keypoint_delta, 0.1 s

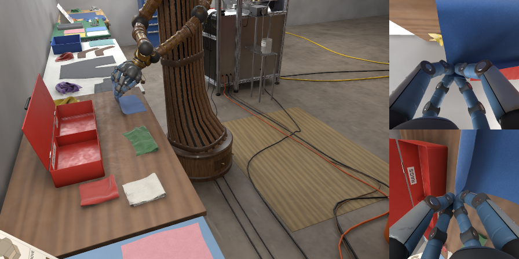R -436 616 1466, -57 76 -30, 81 45 -38, 0, tips 0 -11 182, 14 2 181, 2 8 183, -11 -3 184. L -510 617 1672, -84 37 -39, 53 65 -54, 6, tips 0 13 177, 11 1 176, -1 -13 176, -13 -1 176. Base. Camera 1599, -2 51 86, 100 3 0

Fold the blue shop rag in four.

R505503501499500501499500501t500522487i473498484m498471484r532503482 L503501502498499504505507496t500497498i496498498m501504498r505501497
